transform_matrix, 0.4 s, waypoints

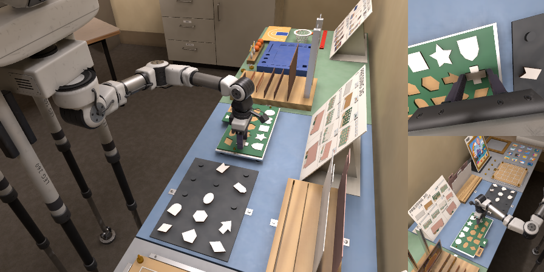R 652 285 40, 1 -1 -100, 0 -100 1, 49. Base. Camera 896 -564 786, -33 70 -63, 93 37 -8
matrix: 1.000 0.005 0.009 0.652 0.005 -1.000 -0.007 0.285 0.009 0.007 -1.000 0.040; gripper: 0.049
base: 0.000 0.000 0.000

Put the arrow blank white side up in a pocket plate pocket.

matrix: 1.000 0.013 0.009 0.653 0.013 -1.000 -0.006 0.281 0.009 0.007 -1.000 0.052; gripper: 0.048
